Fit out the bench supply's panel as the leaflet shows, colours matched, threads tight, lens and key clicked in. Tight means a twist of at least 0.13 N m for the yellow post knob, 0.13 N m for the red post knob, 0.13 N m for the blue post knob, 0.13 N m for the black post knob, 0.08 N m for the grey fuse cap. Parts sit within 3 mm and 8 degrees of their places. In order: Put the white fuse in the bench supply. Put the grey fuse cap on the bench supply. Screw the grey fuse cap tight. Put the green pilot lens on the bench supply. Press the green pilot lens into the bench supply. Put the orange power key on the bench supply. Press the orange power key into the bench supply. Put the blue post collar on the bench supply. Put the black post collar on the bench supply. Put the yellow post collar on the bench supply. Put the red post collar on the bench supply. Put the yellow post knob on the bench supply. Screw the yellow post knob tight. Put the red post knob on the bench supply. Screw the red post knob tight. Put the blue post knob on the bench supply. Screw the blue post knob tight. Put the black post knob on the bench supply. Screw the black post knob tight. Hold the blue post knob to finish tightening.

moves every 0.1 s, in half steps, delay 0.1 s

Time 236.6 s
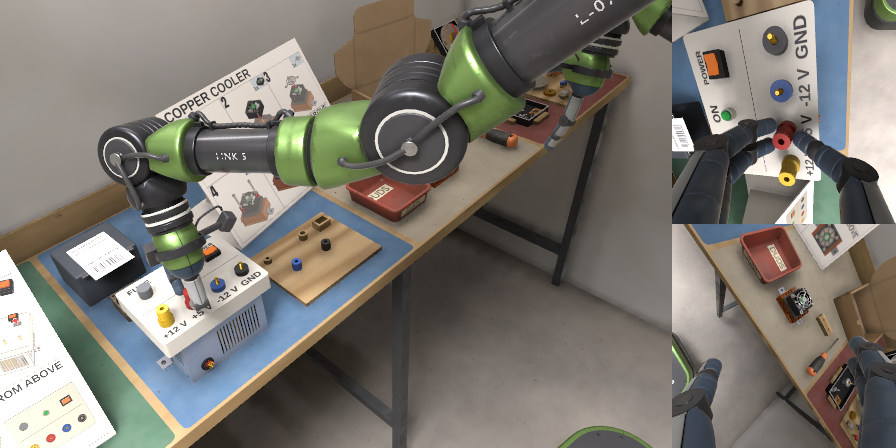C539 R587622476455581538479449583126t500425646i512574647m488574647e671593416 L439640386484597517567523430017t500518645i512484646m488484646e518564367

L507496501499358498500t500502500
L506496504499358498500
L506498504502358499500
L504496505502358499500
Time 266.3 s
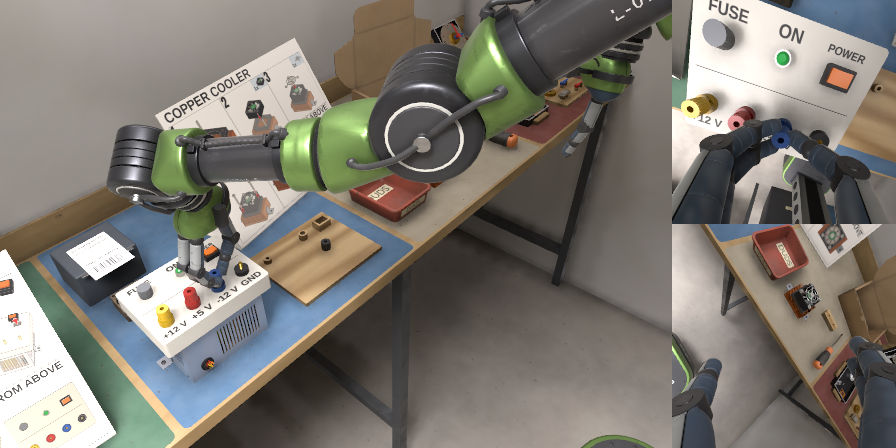C539 R593622470455581538479449583126t500425646i512574647m488574647e677593409 L447639395496600496554505584006t500512645i512489645m488488646e521560361

L503496497
hold
hold
hold
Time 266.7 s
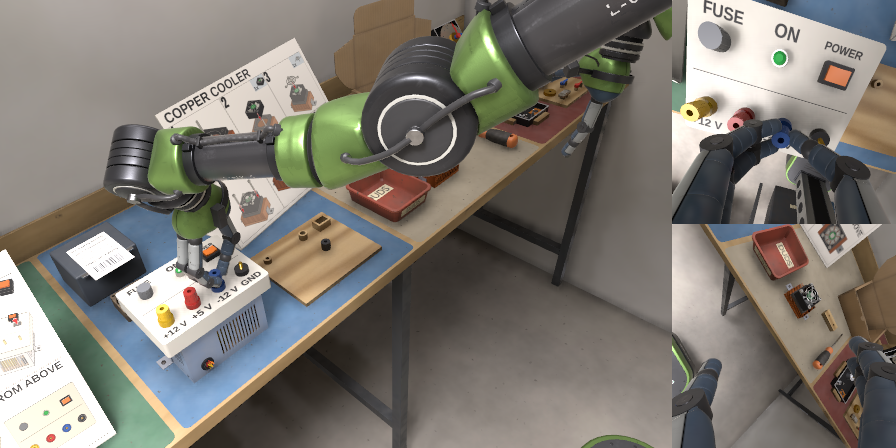C539 R593622470455581538479449583126t500425646i512574647m488574647e677593409 L447639395497600496556505583006t500512645i512489645m488488646e519558361

L504498499491494506500t500490496i500507497m500505498
L504498500483482511500t500497499i500502499m500502499
L503500501478446511500t500501500i500499500m500499500
L500500500478406509500t500502500i500498500m500498500
